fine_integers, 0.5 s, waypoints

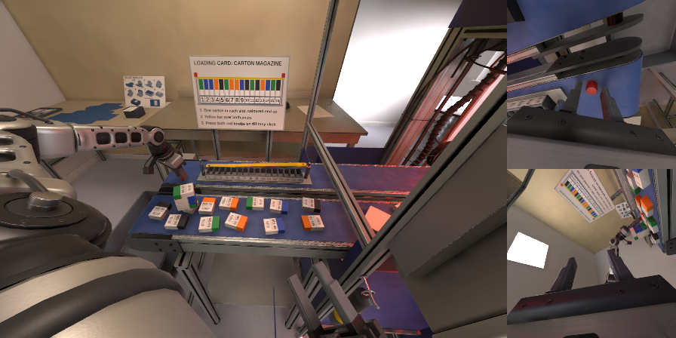R 252 44 1055, 47 84 26, -24 40 -88, 57. L 368 602 925, 26 1 -97, -5 100 0, 35. Base. Head 36 38. Camera 110 51 1372, 64 46 -62, 59 -81 0
25249,4359,105453,-11734,5864,-755,5703,36756,60183,92500,-778,28789,82,3482,0,0,0,6281,6621

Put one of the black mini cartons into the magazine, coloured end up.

25232,4340,105450,-11734,5863,-757,5703,35422,57820,100041,-2569,31828,-1009,3482,-19,1,-1,6263,6622
